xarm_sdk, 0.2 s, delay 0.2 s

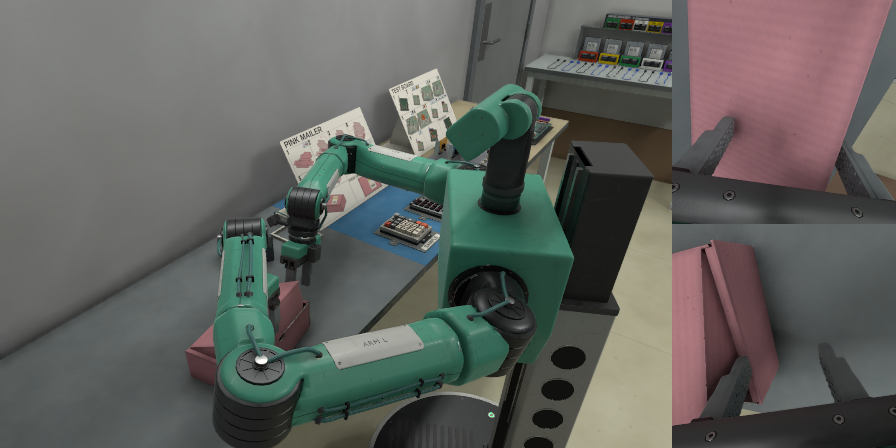R 471 -21 80, 6 23 -97, -26 -94 -24, 64. L 523 148 114, 2 0 -100, -96 27 -2, 92. Base. Camera 215 869 812, 15 -84 -52, -98 -18 0
right.set_servo_cartesian([470.6, -20.7, 80.5, -166.4, -0.1, -15.6])
right.set_gripper_position(497)
left.set_servo_cartesian([522.7, 147.9, 113.9, -179.1, 0.4, -105.8])
left.set_gripper_position(712)
base.move(0.0, 0.0, 0.0)

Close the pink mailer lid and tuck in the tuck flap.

right.set_servo_cartesian([470.7, -22.4, 67.1, -168.4, 0.0, -15.7])
right.set_gripper_position(494)
left.set_servo_cartesian([482.1, 157.1, 96.3, -180.3, 0.1, -106.3])
left.set_gripper_position(699)
